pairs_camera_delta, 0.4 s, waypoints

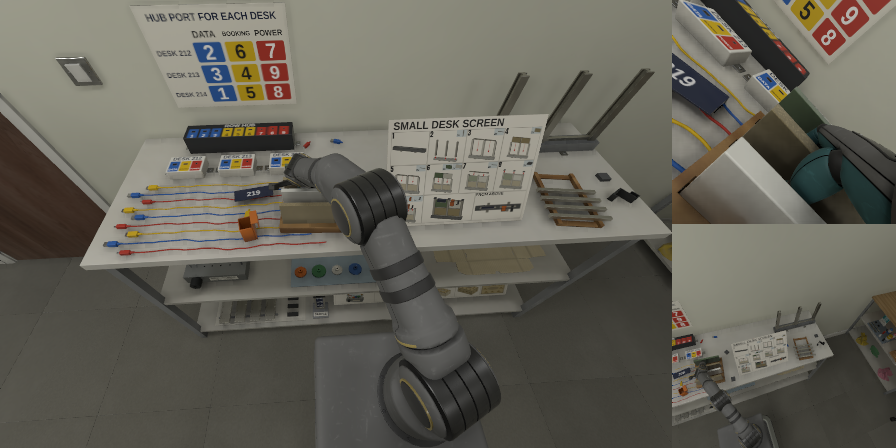R -96 -100 878, 0 59 81, -1 -81 59, 10, tips 13 28 105, 18 50 106, 3 50 105. Base. Camera 694, 0 -59 -81

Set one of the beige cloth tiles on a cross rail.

position x=+0 y=-7 z=-10 grip=-10 thumb thumb_x=+0 thumb_y=+7 thumb_z=-2 index index_x=-1 index_y=-6 index_z=-2 middle middle_x=+0 middle_y=-3 middle_z=-1 | base forward=+0 left=+0 turn_left=+0.0
